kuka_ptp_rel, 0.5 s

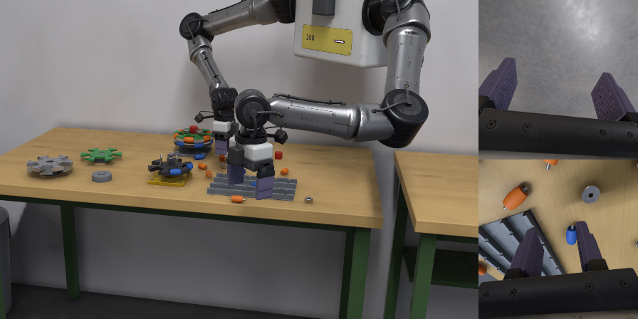R joints 58 65 -121 127 35 -57 -44, 233 -309 88, 0 0 -100, -80 -60 0, 43. L joints 44 37 -46 86 54 -98 32, 563 289 210, 0 0 -100, 0 100 0, 94. Torso joints 530. Base. Camera 1256 1223 645, -55 -78 -31, -82 57 2

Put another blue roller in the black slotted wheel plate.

R: PTP_REL {A1 -19.28, A2 5.55, A3 -1.88, A4 6.53, A5 -26.73, A6 -1.92, A7 20.84}
